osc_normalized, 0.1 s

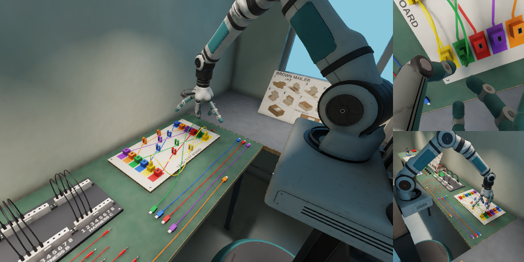R 575 -238 908, 0 1 -100, 13 -99 0, 43, tips 0 -19 147, 111 -36 130, 11 15 147, -31 42 148, -118 -38 124. Base. Camera 162 532 1367, 41 -74 -54, -85 -52 7

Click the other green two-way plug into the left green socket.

[-0.029, 0.138, -0.002, 0.000, 0.000, 0.082, 0.41, 0.000, 0.000, 0.000, 0.000, 0.000, 0.000, 0.000, 0.000, 0.000, 0.000, 0.000, 0.000, 0.000, 0.000, 0.000, 0.000, 0.000, 0.000]
